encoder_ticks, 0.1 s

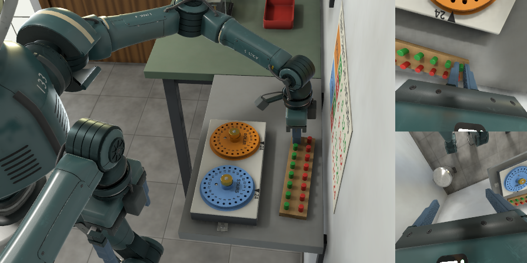R joints 102 34 -79 119 -73 100 -92, 344 -92 247, 0 0 -100, 0 100 0, 110. L joints 74 55 -85 76 -98 77 -148, 532 390 29, 6 1 -100, -19 98 0, 11. Torso joints 414. Base. Camera 653 -405 885, -31 62 -72, 93 36 -9
3204,2433,1147,3402,1217,3187,996,110,2896,2676,1081,2907,928,2930,360,11,414,0,0,2048

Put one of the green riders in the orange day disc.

3204,2433,1147,3402,1217,3187,997,110,2900,2678,1083,2911,929,2936,361,7,414,0,0,2048
